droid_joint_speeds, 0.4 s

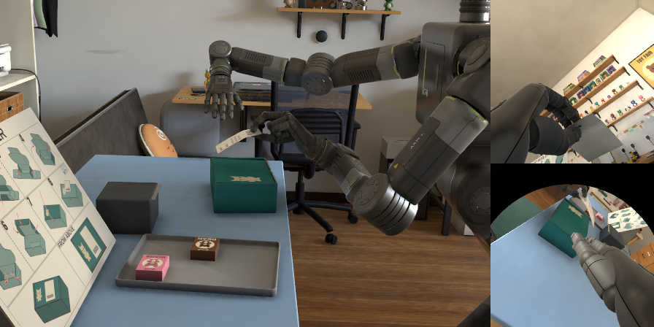R joints 71 31 -28 34 83 -109 -95, 559 -350 977, -1 16 -99, -8 98 16, 30, tips 56 103 74, 26 144 97, 5 153 102, -17 145 97, -40 123 85. L joints 36 7 -81 96 -81 -89 87, 469 -67 1016, 98 12 -18, -18 -3 -98, 0, tips 15 -44 123, 23 -56 124, 6 -57 123, -10 -43 56, -22 -42 51. Torso joints 325. Base. Camera 456 1342 1341, 2 -96 -27, -100 -3 3

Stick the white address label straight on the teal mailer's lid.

[-0.40, -0.06, -0.04, 0.86, 0.18, 0.27, 0.63, 0.69, 0.000, 0.000, 0.000, 0.000, 0.000, 0.000, 0.000, 0.000, 0.000, 0.000, 0.000, 0.000, 0.000, 0.000, 0.000, -0.07, -0.01, -0.05, -0.22, -0.09, -0.02, 0.30, 1.00, 0.000, 0.000, 0.000, 0.000, 0.000, 0.000, 0.000, 0.000, 0.000, 0.000, 0.000, 0.000, 0.000, 0.000, 0.000, 0.001, 0.000, 0.000, 0.000]
